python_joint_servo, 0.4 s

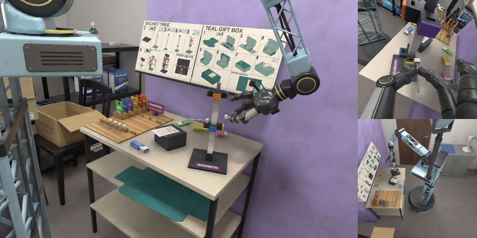R joints 7 67 -5 79 -145 -78 90, 691 21 222, -45 59 -67, 61 75 26, 0, tips 0 -13 176, 30 101 174, 0 10 178, -30 100 174. Torso joints 731. Base. Camera 111 -694 552, 39 84 -37, 92 -39 7
arm.servo_j([0.130, 1.174, -0.088, 1.378, -2.528, -1.356, 1.568])
arm.gripper.move(0.000)
arm.move_thumb(0.000, -0.013, 0.176)
arm.move_index(0.030, 0.101, 0.174)
arm.move_middle(0.000, 0.010, 0.178)
arm.move_ring(-0.030, 0.100, 0.174)
torso.move(0.731)
base.move(0.000, 0.000, 0.000)

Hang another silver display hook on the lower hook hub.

arm.servo_j([0.129, 1.176, -0.095, 1.415, -2.520, -1.355, 1.567])
arm.move_thumb(0.000, -0.009, 0.174)
arm.move_index(0.030, 0.102, 0.173)
arm.move_middle(0.000, 0.003, 0.175)
